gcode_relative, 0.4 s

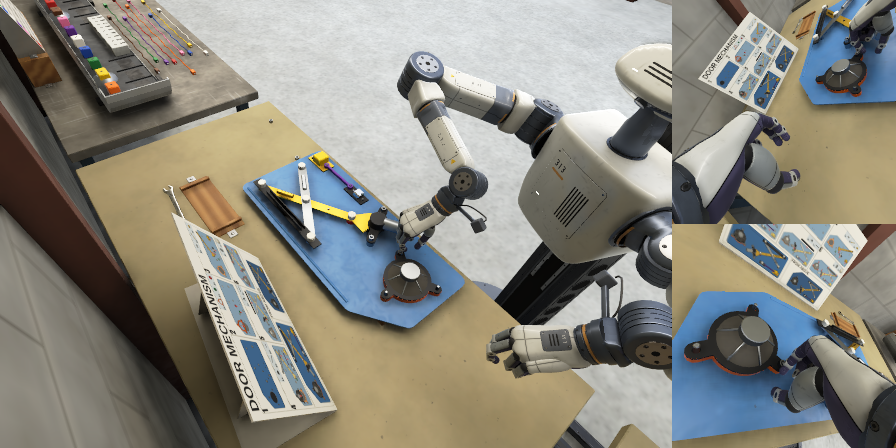R 461 -46 56, 0 0 -100, 100 1 0, 12, tips 15 26 124, 15 62 124, 7 44 74, -10 40 66, -22 39 59. L 420 298 163, 0 0 -100, -91 42 0, 47, tips 15 -16 124, 24 -78 125, 6 -78 125, -10 -41 66, -21 -39 60. Base. Camera 837 441 826, -21 -60 -77, -97 25 6

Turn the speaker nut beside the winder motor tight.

T1 G91 G1 X7.3 Y10.9 Z0.3 A0.0 B0.0 C0.0 S16.5
T1 M100 (index) -0.2 5.5 0.5
T2 G91 G1 X0.0 Y0.0 Z0.0 A0.0 B0.0 C0.0 S46.3
